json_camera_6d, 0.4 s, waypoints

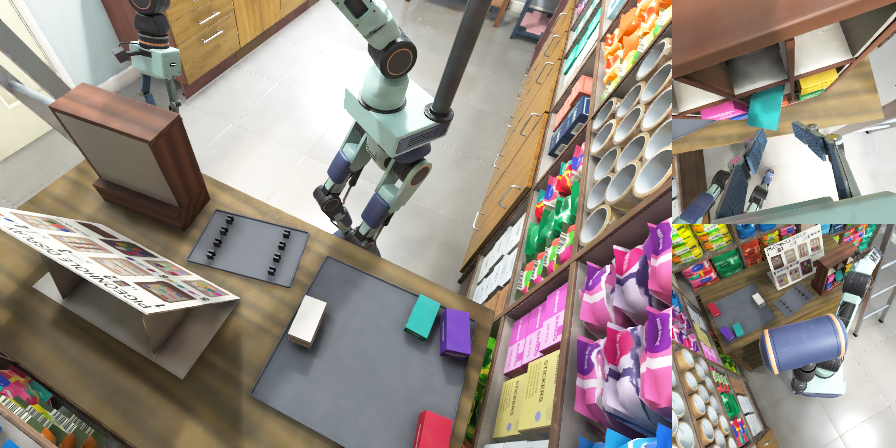R -458 -275 913, -19 78 59, -92 -35 18, 63. Base. Camera 1656, 7 -57 -82
{"arm": {"position": [-0.458, -0.275, 0.913], "rotation": [-0.349, 0.510, -0.786, -0.918, -0.354, 0.178], "gripper": 0.063}, "base": [0.000, 0.000, 0.000]}

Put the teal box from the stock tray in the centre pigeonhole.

{"arm": {"position": [-0.323, -0.221, 0.874], "rotation": [-0.414, 0.547, -0.727, -0.897, -0.383, 0.222], "gripper": 0.066}, "base": [0.000, 0.000, 0.000]}
